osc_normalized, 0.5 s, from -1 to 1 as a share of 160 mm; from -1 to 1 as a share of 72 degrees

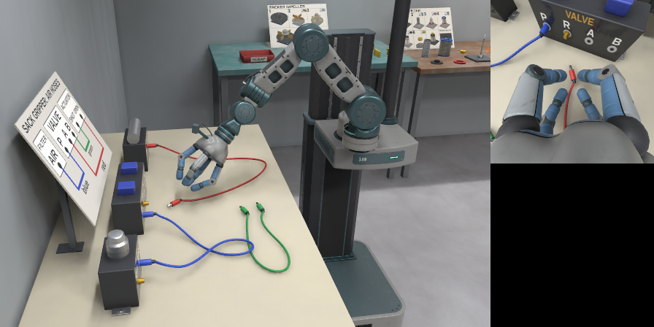R 274 -602 70, 30 -67 -68, -84 15 -52, 34, tips 0 -27 157, 27 0 158, 0 27 157, -26 0 158. Base. Camera 1520 -609 747, -88 13 -45, 14 99 0

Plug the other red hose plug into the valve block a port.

[-0.044, -0.053, 0.033, -0.031, -0.021, 0.136, 0.57, 0.000, 0.000, 0.000, 0.000, 0.000, 0.000, 0.000, 0.000, 0.000, 0.000, 0.000, 0.000, 0.000, 0.000, 0.000]
